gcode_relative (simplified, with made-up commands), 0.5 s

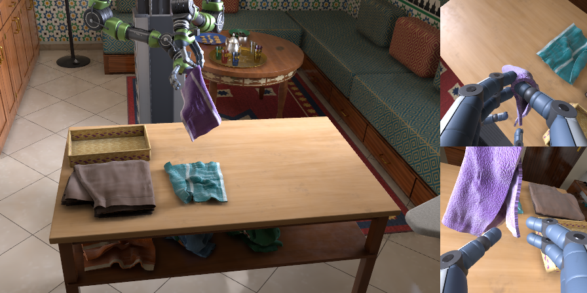R 419 15 222, 88 -18 -43, -5 -95 31, 31, tips 0 -24 145, 12 24 146, -12 24 146. L 489 57 341, 39 41 -83, 61 -79 -10, 0, tips 0 9 146, 12 -4 148, -12 -6 147. Base. Camera 2193 -341 1036, -82 25 -52, 26 97 5

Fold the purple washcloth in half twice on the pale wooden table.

T1 G91 G1 X13.7 Y-2.0 Z-5.1 A0.0 B0.0 C0.0 S28.7
T1 M100 (thumb) 0.0 -1.9 1.8
T1 M100 (index) 0.0 1.0 1.4
T1 M100 (middle) 0.0 -0.2 1.5
T2 G91 G1 X-0.1 Y0.3 Z-0.2
